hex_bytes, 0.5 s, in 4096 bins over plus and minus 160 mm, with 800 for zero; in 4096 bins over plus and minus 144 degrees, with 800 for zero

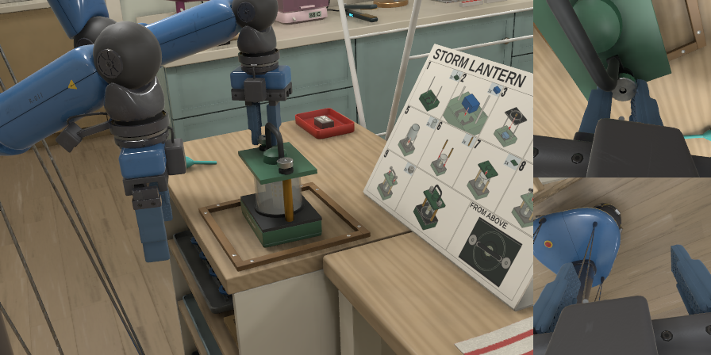R -166 379 720, 1 100 0, 10 0 -99, 94. L -32 394 1076, 0 100 0, -96 0 28, 23. Base. Camera 539, -3 40 92, 100 8 0

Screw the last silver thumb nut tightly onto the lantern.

80080080080080080000080C7F48018008018C6D7B800800800
